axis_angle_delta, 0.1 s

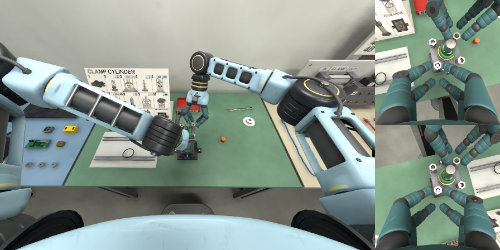R 448 -29 194, -44 10 -89, 23 97 -1, 18, tips 19 -17 130, 19 18 130, -19 12 129, -19 -12 129. L 364 28 193, 45 -11 -89, -23 -97 0, 17, tips 18 17 130, 19 -17 131, -19 -12 129, -19 11 129. Base. Head 0 54. Camera 127 0 621, 58 0 -81, 0 -100 0

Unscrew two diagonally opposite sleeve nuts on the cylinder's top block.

right position: 0.0 0.0 -0.1; rotation: 0.00 0.03 -1.00 2.0; gripper: 2.1; thumb: 0.0 -0.2 0.1; index: 0.0 0.2 0.0; middle: 0.0 0.7 0.2; ring: 0.0 -0.6 0.2
left position: 0.0 0.1 0.0; rotation: -0.01 0.04 -1.00 1.5; gripper: 2.2; thumb: 0.0 0.2 0.1; index: 0.0 -0.2 0.0; middle: 0.0 -0.7 0.2; ring: 0.0 0.8 0.2
base: 0.0 0.0 0.0
